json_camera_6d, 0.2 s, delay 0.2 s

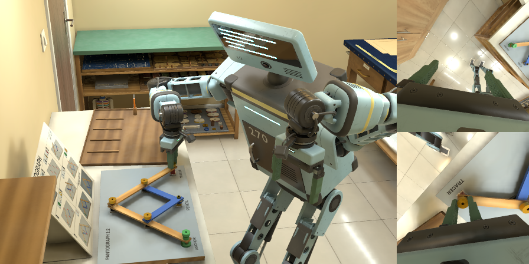R -97 117 1885, -2 88 47, -36 44 -83, 23. L 229 130 1198, -2 88 47, -61 -38 70, 110. Base. Camera 1067, 1 -88 -47
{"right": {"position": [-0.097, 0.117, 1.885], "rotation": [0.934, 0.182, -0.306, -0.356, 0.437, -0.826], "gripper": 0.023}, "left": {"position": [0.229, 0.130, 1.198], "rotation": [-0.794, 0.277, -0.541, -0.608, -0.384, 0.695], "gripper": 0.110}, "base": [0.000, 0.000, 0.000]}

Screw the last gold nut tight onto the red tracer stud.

{"right": {"position": [-0.097, 0.118, 1.884], "rotation": [0.367, 0.446, -0.816, -0.930, 0.159, -0.331], "gripper": 0.015}, "left": {"position": [0.229, 0.130, 1.198], "rotation": [-0.794, 0.277, -0.541, -0.608, -0.384, 0.695], "gripper": 0.110}, "base": [0.000, 0.000, 0.000]}
